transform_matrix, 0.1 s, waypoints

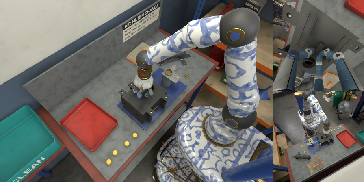R 449 94 977, 0 -1 -100, 100 0 0, 7, tips 0 -19 146, 7 5 144, -4 5 146. Base. Camera 160 459 1725, 36 -39 -85, -73 -69 1
matrix: 0.001 1.000 -0.005 0.449 1.000 -0.001 -0.006 0.094 -0.006 -0.005 -1.000 0.977; gripper: 0.007; thumb: 0.000 -0.019 0.146; index: 0.007 0.005 0.144; middle: -0.004 0.005 0.146
base: 0.000 0.000 0.000

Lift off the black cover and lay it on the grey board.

matrix: 0.000 1.000 0.006 0.450 1.000 0.000 -0.005 0.095 -0.005 0.006 -1.000 0.990; gripper: 0.013; thumb: 0.000 0.004 0.134; index: -0.015 -0.009 0.126; middle: 0.020 -0.013 0.124
